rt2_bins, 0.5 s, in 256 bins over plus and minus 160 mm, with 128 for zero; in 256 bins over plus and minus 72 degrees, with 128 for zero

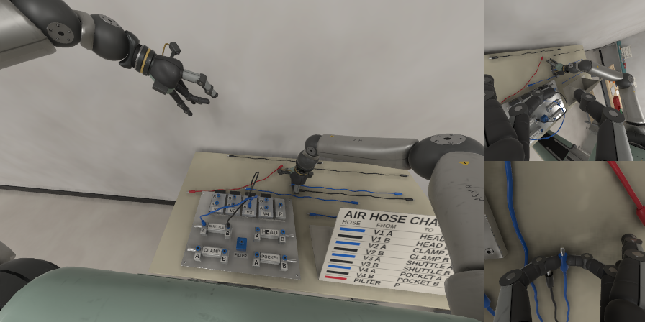R 594 -202 855, 11 0 -99, 99 3 11, 5, tips 0 -13 127, 23 91 138, 0 9 130, -23 91 139. L 563 151 1322, 21 -76 -61, -38 -64 66, 30, tips 0 25 145, 23 -102 129, 0 -23 147, -23 -103 129. Base. Head 6 49. Camera 133 9 1554, 65 7 -76, 10 -99 0

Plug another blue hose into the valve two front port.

0 130 132 178 128 127 138 255 128 128 128 128 121 133 128 127 128 128 126 129 128 128 128 128 128 128 195 128 128 128 128 128 128 128 128 128 128 128 128 128 128 128 128 128
